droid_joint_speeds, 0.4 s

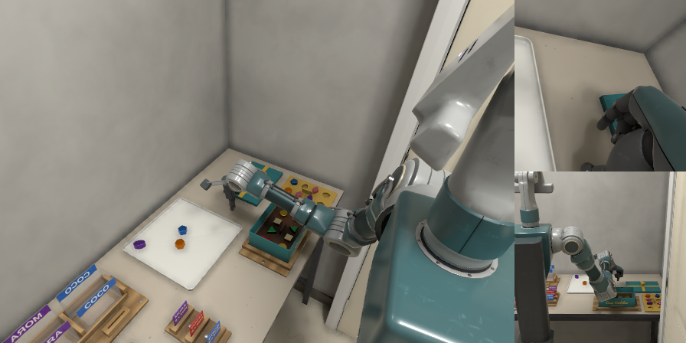R joints 13 26 3 89 -2 -78 45, 545 -416 858, -1 -1 -100, 65 -76 0, 27, tips 15 18 125, 15 76 126, 6 43 74, -10 40 66, -22 39 59. Torso joints 787. Base. Camera 170 287 1628, 29 -72 -63, -92 -40 4

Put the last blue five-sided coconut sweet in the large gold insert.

[0.28, -0.16, -0.35, -0.18, 0.11, 0.18, -0.34, 0.72, 0.000, 0.000, 0.000, 0.000, 0.000, 0.000, 0.000, 0.000, 0.000, 0.000, 0.000, 0.000, 0.000, 0.000, 0.000, 0.000, 0.000, 0.000, 0.000]
